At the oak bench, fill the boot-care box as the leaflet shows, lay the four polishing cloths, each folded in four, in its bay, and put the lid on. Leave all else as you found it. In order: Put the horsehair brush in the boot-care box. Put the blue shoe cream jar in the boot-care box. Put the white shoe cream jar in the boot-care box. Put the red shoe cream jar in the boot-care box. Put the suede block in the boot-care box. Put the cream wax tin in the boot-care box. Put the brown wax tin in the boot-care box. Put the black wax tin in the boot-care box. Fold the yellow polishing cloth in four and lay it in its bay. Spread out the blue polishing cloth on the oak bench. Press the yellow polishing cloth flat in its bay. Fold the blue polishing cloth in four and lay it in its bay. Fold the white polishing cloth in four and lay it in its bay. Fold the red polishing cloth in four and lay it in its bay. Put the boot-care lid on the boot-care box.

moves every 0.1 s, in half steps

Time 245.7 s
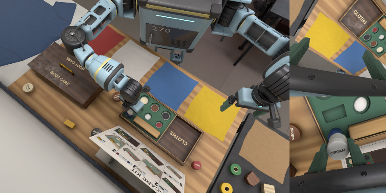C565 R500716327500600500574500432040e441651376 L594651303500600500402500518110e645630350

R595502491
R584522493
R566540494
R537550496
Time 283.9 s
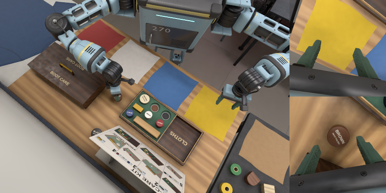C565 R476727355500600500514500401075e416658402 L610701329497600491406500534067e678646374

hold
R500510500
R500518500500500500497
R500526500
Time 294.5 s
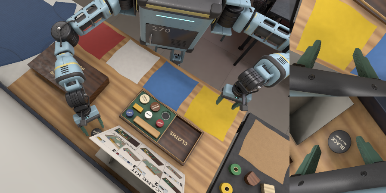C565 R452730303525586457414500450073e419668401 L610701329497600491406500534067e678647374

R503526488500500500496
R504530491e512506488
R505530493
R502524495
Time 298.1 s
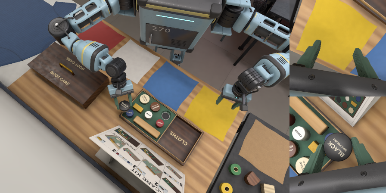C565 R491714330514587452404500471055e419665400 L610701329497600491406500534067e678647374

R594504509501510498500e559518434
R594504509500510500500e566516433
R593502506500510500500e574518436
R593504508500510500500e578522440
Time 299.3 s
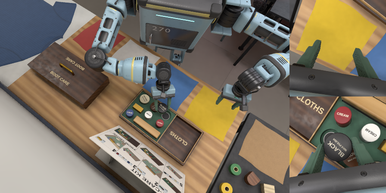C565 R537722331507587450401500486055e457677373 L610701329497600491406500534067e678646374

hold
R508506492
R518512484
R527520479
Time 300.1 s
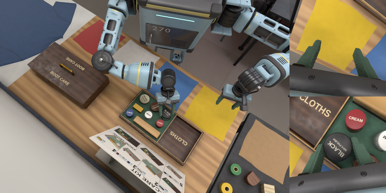C565 R543728326507587451401500486055e464680372 L610701329497600491406500534067e678646374

hold
R500500500
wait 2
R500504500
R500510500
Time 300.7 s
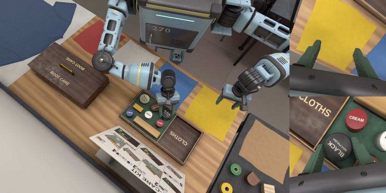C565 R544729325508587451401500486055e465680372 L610701329497600491406500534067e678646374

R500512500
R500512500
R500510500
R500510500
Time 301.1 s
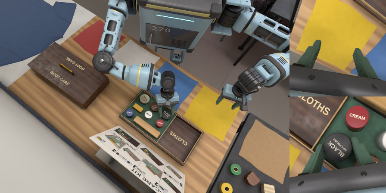C565 R544732325507587451401500486055e465681372 L610701329497600491406500534067e678646374

R500510500
R500512500
R502512501
R500500500
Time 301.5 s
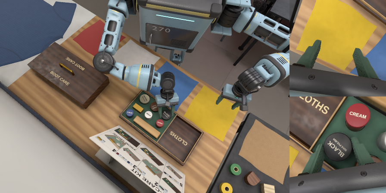C565 R544734325507586450401500486055e465682373 L610701329497600491406500534067e678646374

hold
hold
hold
hold
hold
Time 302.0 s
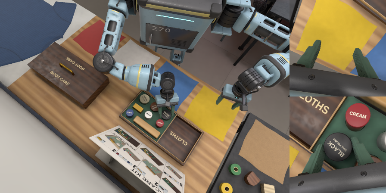C565 R544734325507587450401500486055e465682373 L610701329497600491406500534067e678646374

R500500500500500500510
R500500500500500500506
hold
hold
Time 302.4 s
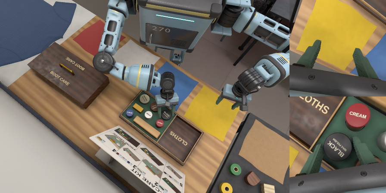C565 R544734325507587450401500486061e465682373 L610701329497600491406500534067e678646374

hold
hold
R500494500 L502502501500508500500
R499486502 L504504502500518500497
R499478502 L504506500501528498500
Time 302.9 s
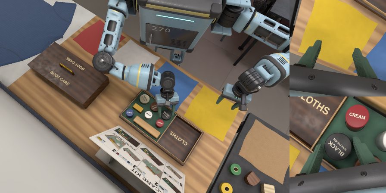C565 R544732325508587450401501486061e465682373 L610701330497600492409501542064e678647375

R499476502 L504506500503534499500
R499476502 L506506501503534499500
R501474503 L506508501501534498500
R501474503 L506508501501534498500
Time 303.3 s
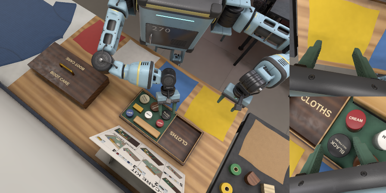C565 R544726326508587450401501486061e464679372 L612703330496600494424501565064e679647375

R501476503 L505508502503534499497
R503478503 L503508503503536499500
R505480504 L503508503501534498500
R508482506501494503500 L502508505501532498500
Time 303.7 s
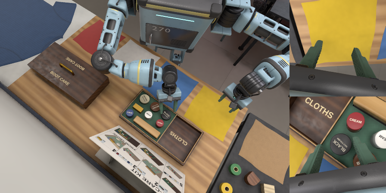C565 R544721327508587451401500485061e464677371 L613705330496600496443501582061e679648376

R511484509504488506497 L499508506501528498500
R512486512508480508500 L498508505501524498500
R514488513509472508500 L498508505501520498496
R514490513510468511500 L498508505501520498500
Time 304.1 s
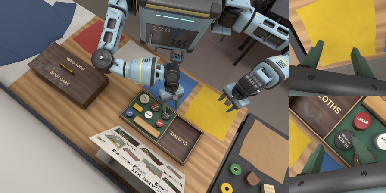C565 R547719329510589456404496471058e466674369 L612706332497600497457501591057e679649376

R515494515510468511500 L498506504500518500500e500494500
R518496519511468509500 L500506504500518500500
R521494518510468511496 L499506506501518498497
R519494517510470511500 L497508507501518498500
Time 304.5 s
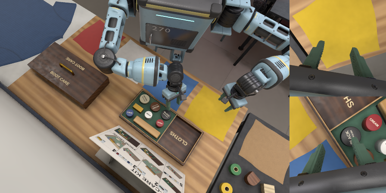C565 R551717333512593467415492448055e469670367 L612708333497600498471501596054e679648376

R518496519510470511497 L495506507501518498500
R518496519511468509500 L495506507501520498500
R518496519511468509500 L497508507501520498497
R519494517509468510500 L496508509501518498500
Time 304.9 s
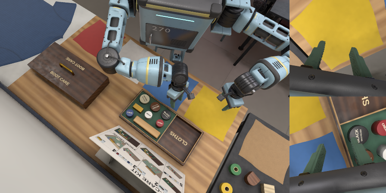C565 R556716337511597479433492427052e473667365 L611709334498600499487501599051e678649375

R519494517509468510497 L496508509500518500500
R518496519510468511500 L497508507500518500500
R516496518510470511500 L497508507501518498497
R517494516510470511500 L495508507501518498500
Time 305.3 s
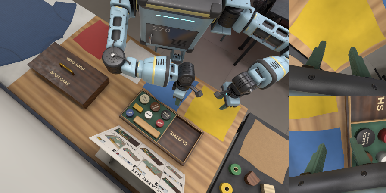C565 R560715341507599489453493412049e479664364 L610711336499600499501501600048e678650375

R517494516510468511497 L495508507501518498500
R518494519510468511500 L495508507501520498500
R516494518511470509500 L497508507501520498497
R511496514508476508500 L497506507500514500500
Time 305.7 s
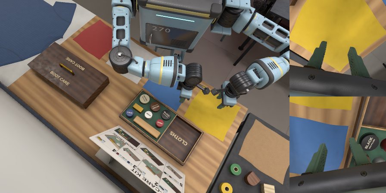C565 R563713345502600498475499403046e486662363 L609713338500600500516500599045e677650374

R509498510506482507500 L498504505500510500500
hold
R502500501
hold
hold
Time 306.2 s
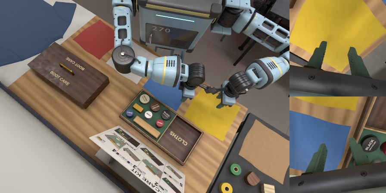C565 R564713346499600500481500402046e489661363 L609713338500600500519500598045e677650374

hold
B499502498
B498506494
B496511490
B494515487
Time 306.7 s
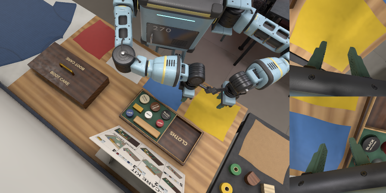C565 R565713346500600500479500402046e490661365 L609713338500600500520500598045e679650372

B492520483
B491523479
B490527476
B489530474
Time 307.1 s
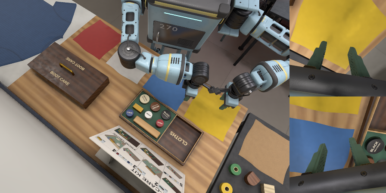C565 R569713347499600500474500403046e496661370 L613713337500600500525500597045e684650366

B489532471
B488534469
B487536468
B486537467
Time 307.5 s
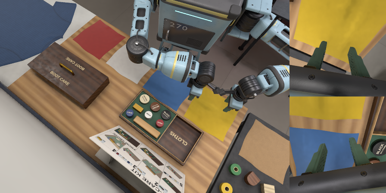C565 R576713349500600500464500407046e505661378 L619713333500600500535500594045e692650357

B486537467
B487538466
L498500499 B487538466
B487536468
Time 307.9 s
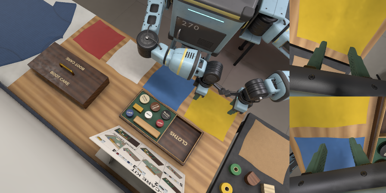C565 R583713349499600500455500411046e516661386 L624713329500600500545500590045e700650345

B487534470
B488532471
B489529473
B490527476
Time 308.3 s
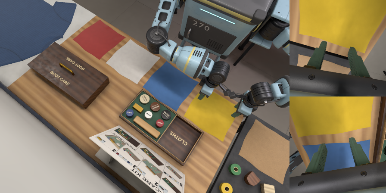C565 R589713349499600500448500415046e526661392 L628713326500600500551500586045e705650335

B492524479
B493520482
B494515486
B495511490
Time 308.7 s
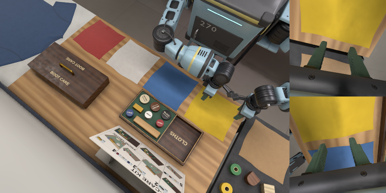C565 R594713348499600500442500418046e532661395 L632713323500600500557500582045e708650328

B497507494
hold
hold
hold
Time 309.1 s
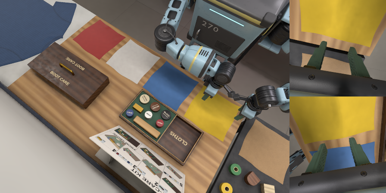C565 R595713348499600500441500419046e534661395 L632713323500600500558500582045e709650326

hold
hold
hold
hold
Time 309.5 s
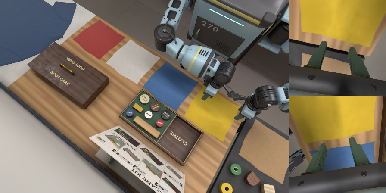C565 R595713348499600500441500419046e533661395 L632713323500600500558500582045e709650326

hold
R500516500 L500516500
R502532501 L502534501
R503546503 L502548501
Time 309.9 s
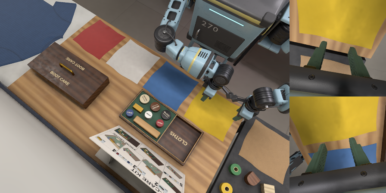C565 R595718349499600500441500419046e534663396 L632718323500600500558500582045e709652326

R503554503500498500500 L500554500
R503560503 L499560502
R504558502 L501560503
R504560502 L502560501
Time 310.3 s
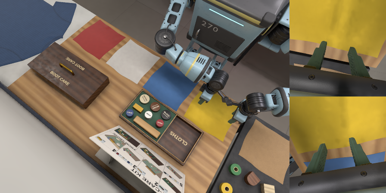C565 R595729349499600500442500419046e535669397 L632730323500600500558500582045e707657326

R502558501499498497500 L500558500
R499548502 L500548500
R499534502500500500500 L500534500
R502516501 L500516500
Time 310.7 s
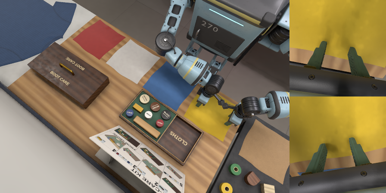C565 R595740349500600500442500418046e536674398 L632741323500600500558500582045e706661326

hold
R500500500
hold
L500500500
R500502500 L500502500
R500504500 L500506500
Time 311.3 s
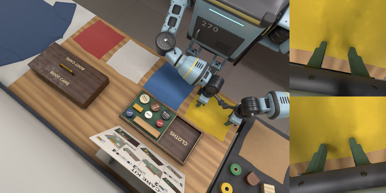C565 R596741349500600500442500418046e537675398 L632741323500600500558500582045e706661326

R500506500 L500506500
R500506500 L500506500
R500506500 L500506500
R500506500 L502506501
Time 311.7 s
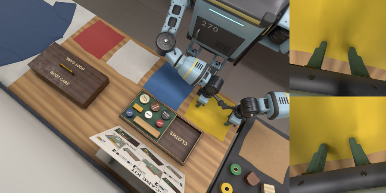C565 R596742349500600500442500418046e537675398 L632742323500600500558500582045e705661326

R500506500 L502506501
R500508500500500500497 L500506500
R500508500500500500496
hold
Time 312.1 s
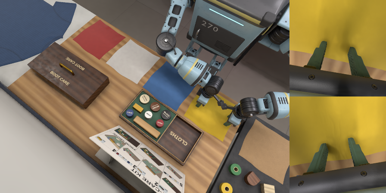C565 R596742349500600500442500418043e537675398 L632743323500600500558500582045e705662326

R498508499500500500503
hold
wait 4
R498506499 L500504500
R498506499500500500494 L500504500500500500495
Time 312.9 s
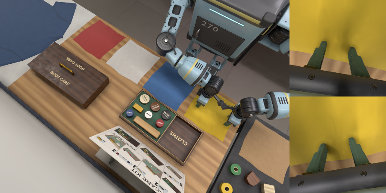C565 R596742349500600500443500418045e537675398 L632743323500600500558500582045e705662326

L500506500
hold
hold
R498506499500500500495 L500504500500500500495
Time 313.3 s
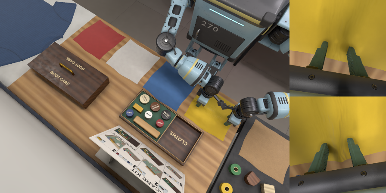C565 R596742349500600500443500418040e537675398 L632743323500600500558500582040e705662326

hold
L501506498
hold
R498506499500500500495 L500506500500500500494
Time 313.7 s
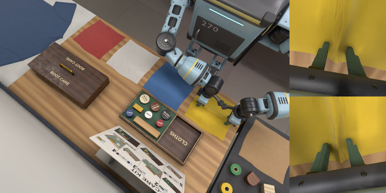C565 R596742349500600500443500418030e537675398 L632743323500600500558500582030e705662326

hold
hold
hold
R498506499500500500495 L501504498500500500495
hold
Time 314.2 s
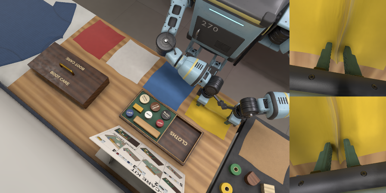C565 R596742349500600500443501418025e537675398 L632743323500600500558500581025e705662326

L501506498
hold
R498508499500500500495 L501506498500500500495
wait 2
R498506499
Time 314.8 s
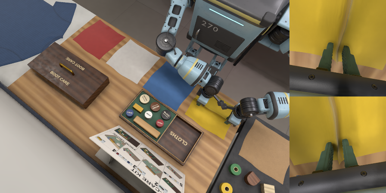C565 R596742349500600500443500418020e537675398 L632743323500600500558500581020e705662326

R498506499500500500494 L500506500500500500495
hold
hold
hold
R500506500500500500496 L501504498500500500495
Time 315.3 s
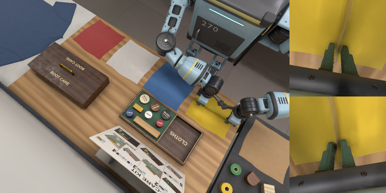C565 R596742349500600500443500418011e537675398 L632743323500600500558500581010e705662326

L501506498
R498508499
hold
R498506499500500500496 L500506500500498500497
hold
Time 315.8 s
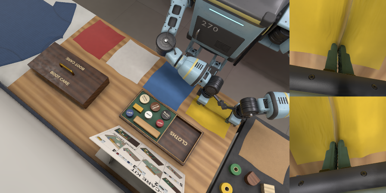C565 R596742349500600500443500418004e537675398 L632743323500600500557500582005e705662326

R498506499500502500503
hold
R498508499500500500495 L501506498500500500495
hold
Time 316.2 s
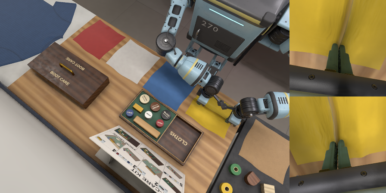C565 R596742349500600500442500418005e537676398 L632743323500600500558500582002e705662326

hold
R498506499
hold
hold
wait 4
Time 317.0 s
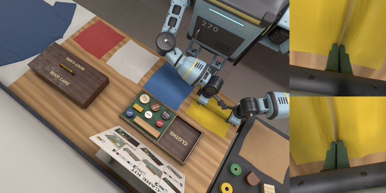C565 R596742349500600500442500418002e537675398 L632743323500600500557500582002e705662326

R498494499 L501492498
R498480499 L501476498
R497462497 L497460497
R497452497499500502500 L496452498501502498500
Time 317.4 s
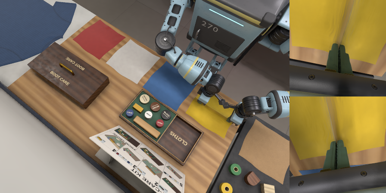C565 R595738349500600500442500418002e536673398 L632738323500600500557501582002e706660326

R495448496 L497448497
R496450494 L496448494503500499500
R491452490 L491450490
R487454485 L487452485
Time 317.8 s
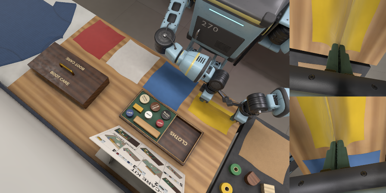C565 R594725347500600500443500418002e534667396 L630725321501600501558499581002e706657326

R482454481 L484456482500500500500
R479458478 L480460476
R479462473 L476462474
R475466472 L475464472e475482487
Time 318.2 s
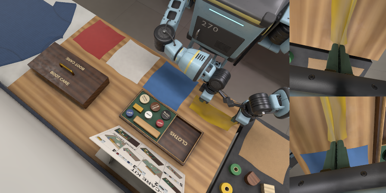C565 R589716342500600500443500418002e533662396 L626716316500600500558499581002e703654324

R472470468 L474472469
R470478465 L471478466
R468490462 L468488462
R468496462 L467496461
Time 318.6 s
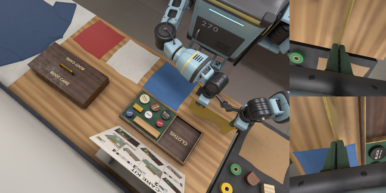C565 R583712334500600500442500418002e534658395 L619712308500600501558499581002e696652321

R474500469 L474502469
R481500479499500502500 L481502479
R491500490 L491500490
R497500497
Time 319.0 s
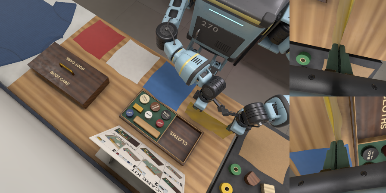C565 R579712330499600500443500418002e535657394 L616712304501600500558499581002e691652319

L501500498
hold
hold
hold
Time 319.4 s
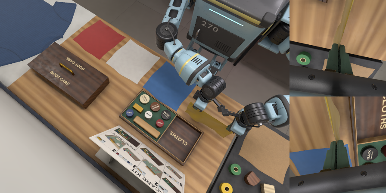C565 R579712330499600500443499418002e535657394 L616712304500600500558500581002e691652319

hold
hold
hold
hold
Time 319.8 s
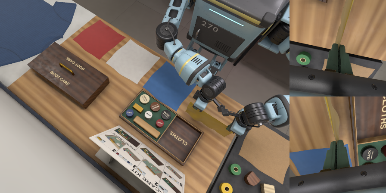C565 R579712330499600500443499418002e535657394 L616712304500600500558500581002e691652319

hold
hold
hold
hold
